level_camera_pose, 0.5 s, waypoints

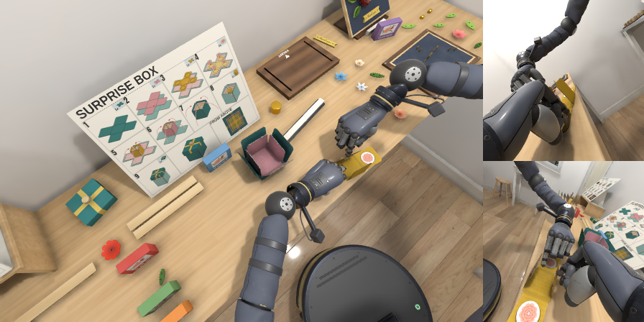R 261 598 289, -10 94 -34, -88 -24 -40, 0, tips 21 44 80, 17 49 125, 6 44 74, -10 40 66, -22 38 60. L 236 645 228, 52 78 34, -66 62 -42, 0, tips 21 -44 81, 17 -51 125, 6 -43 75, -10 -40 66, -23 -39 60. Base. Camera 653, -6 91 41, 100 6 0
R565650322490594466412476460000t500500500i500500500m500500500r500500500l500500500 L559661307552578534434562458000t500500500i500500500m500500500r500500500l500500500 B500500500

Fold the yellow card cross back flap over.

R569654316486584448411466469000t500500499 L559663307552579533434562457000i500502499l500501500
